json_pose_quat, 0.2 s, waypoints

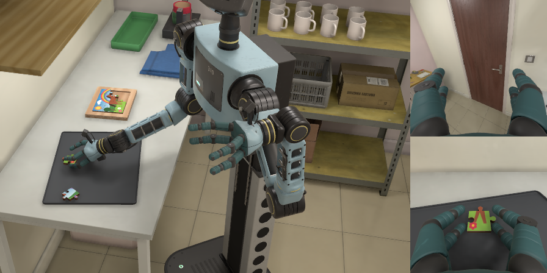R 506 -344 32, 72 -49 -48, -56 -83 0, 45, tips 19 -30 131, 19 31 131, -19 32 131, -19 -32 131. L 361 471 627, 99 -8 -7, -9 -99 -12, 112, tips 19 66 131, 19 -66 131, -19 -66 131, -19 66 131. Base. Camera 802 1316 1381, -37 -71 -60, -90 43 4
{"right": {"position": [0.506, -0.344, 0.032], "rotation": [0.149, 0.824, -0.253, 0.485], "gripper": 0.045, "thumb": [0.019, -0.030, 0.131], "index": [0.019, 0.031, 0.131], "middle": [-0.019, 0.032, 0.131], "ring": [-0.019, -0.032, 0.131]}, "left": {"position": [0.361, 0.471, 0.627], "rotation": [0.014, -0.728, 0.074, -0.681], "gripper": 0.112, "thumb": [0.019, 0.066, 0.131], "index": [0.019, -0.066, 0.131], "middle": [-0.019, -0.066, 0.131], "ring": [-0.019, 0.066, 0.131]}, "base": [0.000, 0.000, 0.000]}

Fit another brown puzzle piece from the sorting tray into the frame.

{"right": {"position": [0.506, -0.344, 0.030], "rotation": [0.149, 0.824, -0.253, 0.484], "gripper": 0.036, "thumb": [0.019, -0.026, 0.131], "index": [0.019, 0.026, 0.131], "middle": [-0.019, 0.027, 0.131], "ring": [-0.019, -0.027, 0.131]}}
